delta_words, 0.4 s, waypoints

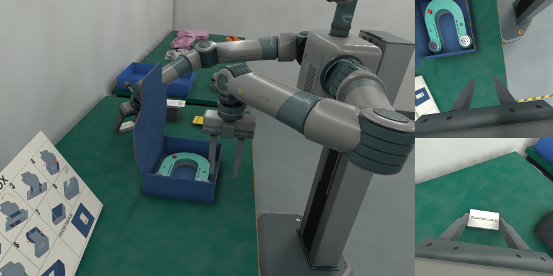R -321 693 1325, -40 83 40, 70 0 71, 88. L 83 503 731, 0 100 0, 99 0 -13, 54. Base. Camera 715, 4 48 87, 100 -8 0

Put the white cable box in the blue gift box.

R right 1 up 30 away 2 ccw 1 close 6 L right 0 B500500500
